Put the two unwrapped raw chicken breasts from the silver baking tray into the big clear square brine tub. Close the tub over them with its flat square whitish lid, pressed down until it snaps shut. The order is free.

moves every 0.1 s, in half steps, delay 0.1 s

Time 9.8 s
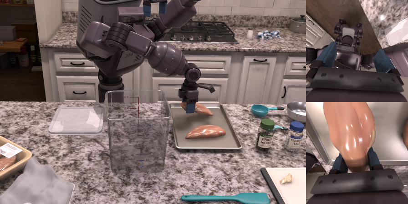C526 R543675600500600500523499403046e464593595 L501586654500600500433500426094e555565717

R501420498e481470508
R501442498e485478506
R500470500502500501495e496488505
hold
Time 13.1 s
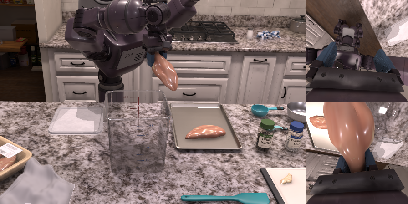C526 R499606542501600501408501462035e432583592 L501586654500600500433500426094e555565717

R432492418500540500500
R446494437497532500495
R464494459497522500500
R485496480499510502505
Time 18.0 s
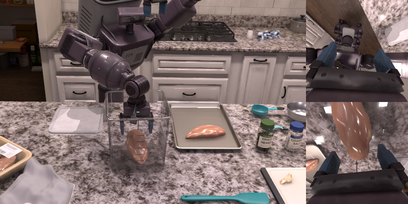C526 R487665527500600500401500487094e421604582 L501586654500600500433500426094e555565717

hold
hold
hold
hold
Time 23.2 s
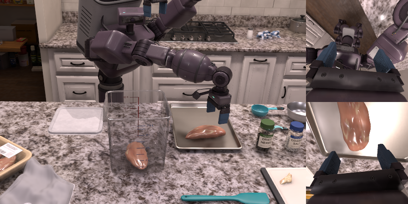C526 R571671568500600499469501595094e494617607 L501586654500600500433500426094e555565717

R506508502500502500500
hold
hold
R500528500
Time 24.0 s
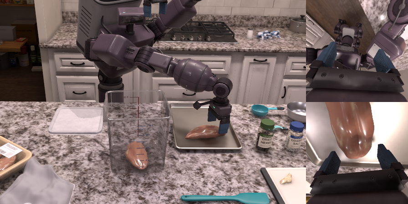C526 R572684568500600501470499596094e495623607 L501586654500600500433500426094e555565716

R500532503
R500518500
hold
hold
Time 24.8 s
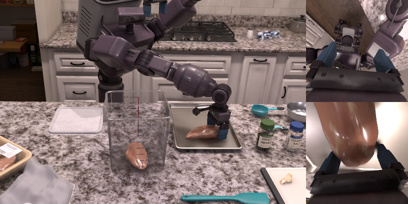C526 R572689568501600500470500596093e495628607 L501586654500600500433500426094e555565717

R500502500500500500460
hold
hold
hold
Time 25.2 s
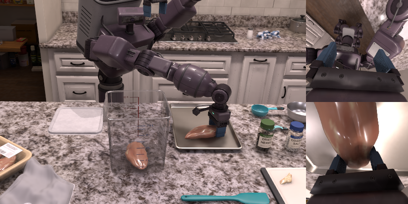C526 R572689568501600500470500596057e495628607 L501586654500600500433500426094e555565717

hold
hold
hold
R499494502500500500495
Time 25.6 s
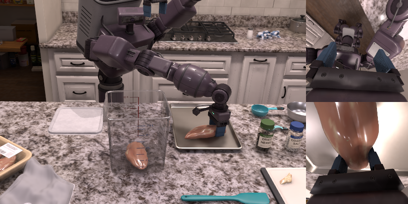C526 R572689568501600500470500596050e495627607 L501586654500600500433500426094e555565717

R496486502
R488468506500500500505
R479450514
R470436519500502500505e463422486
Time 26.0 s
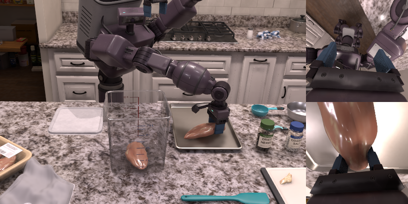C526 R569683570501600500470500595047e491619604 L501586654500600500433500426094e555565717

R464430523e461418487
R466424524502500501505
R467428522
R474438517500500503505
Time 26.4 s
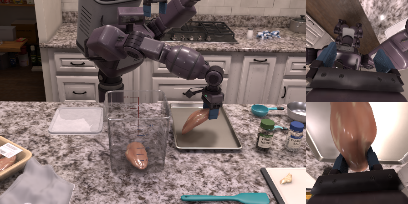C526 R562668575501600500471500596046e481602601 L501586654500600500433500426094e555565717

R479452514
R488474509502500501505
hold
R501502498499500502505
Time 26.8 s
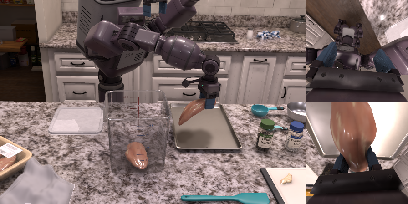C526 R559662577501600501471499596044e478598601 L501586654500600500433500426094e555565717

hold
hold
hold
hold
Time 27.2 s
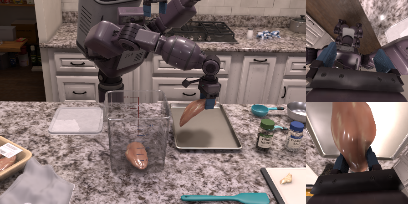C526 R559661577500600500471500596043e478597601 L501586654500600500433500426094e555565717

R500502500502500501505
R500500500
hold
hold
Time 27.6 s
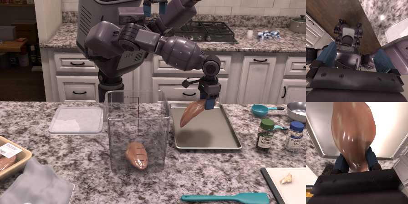C526 R559662577500600501471499596043e478598601 L501586654500600500433500426094e555565717

hold
hold
hold
R500498500499500502505
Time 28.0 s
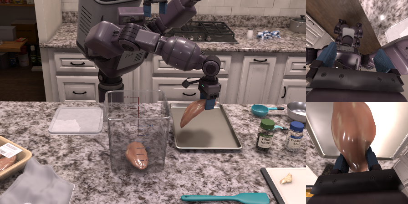C526 R559662577500600501471499596043e478598601 L501586654500600500433500426094e555565717

R491484498499496502500
R478460495500490500500
R463430492500482500500
R452408490500474500500
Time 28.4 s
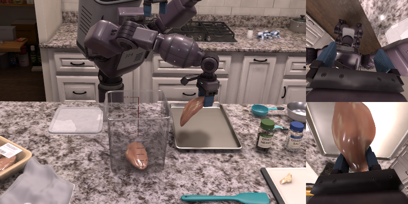C526 R555654575500600500464500593042e473593600 L501586654500600500433500426094e555565717

R446398488499472502500
R443396485499472502500
R444396484500470503500
R444394484500470503500
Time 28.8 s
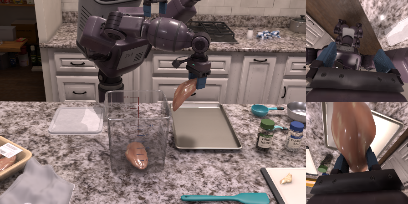C526 R543632572500600500444500583042e460584599 L501586654500600500433500426094e555565717

R439396480499472502505
R434402474500470500500e449470503
R428420459500470500500e454480497
R423442439499474502500e452492493
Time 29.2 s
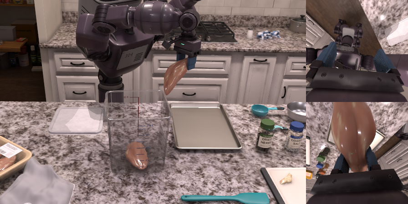C526 R529611566501600500427501568042e449578599 L501586654500600500433500426094e555565717

R418466423500476503500
R417478414499478502500
R417488414499478502500
R420490414499478502500
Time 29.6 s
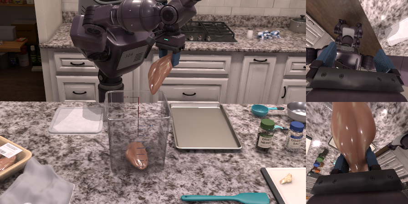C526 R513606551500600500417500556041e442579596 L501586654500600500433500426094e555565717

R423492414499480502500
R423490417500480500500
R433490430499484502505
R450492448497488500500
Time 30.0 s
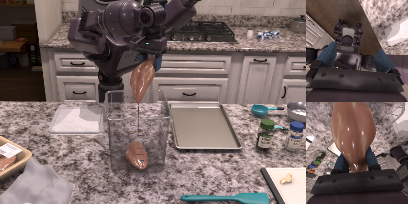C526 R494604531500600501409500542041e439585591 L501586654500600500433500426094e555565717

R471496469497492500500
R490498487
R500498497
hold
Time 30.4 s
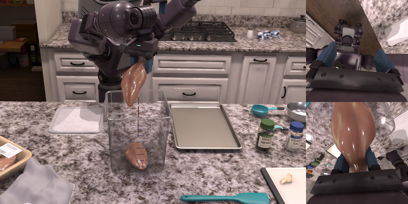C526 R490604526500600500408500538041e439586591 L501586654500600500433500426094e555565716

hold
hold
hold
hold
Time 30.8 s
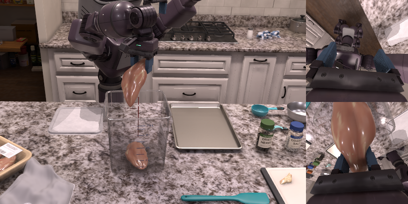C526 R490604527500600500408500539041e439586591 L501586654500600500433500426094e555565717

hold
R499496502
R500496500500500500505
R500496500
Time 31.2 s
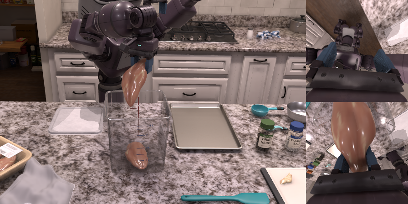C526 R490604527500600500408500539041e439586591 L501586654500600500433500426094e555565717

R502498501
hold
hold
hold
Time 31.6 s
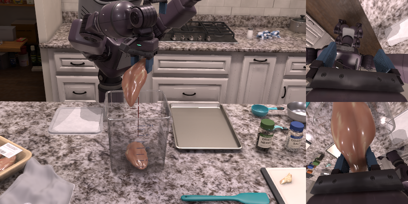C526 R491604527500600500408500539040e440586591 L501586654500600500433500426094e555565717

hold
hold
R500524500e481500498
R500552500e468506492
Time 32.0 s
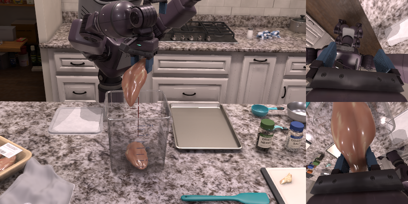C526 R491606527500600500408500539040e438586591 L501586654500600500433500426094e555565716

R497574498e460516486
R497584498e461520485
R498588499
R500584500
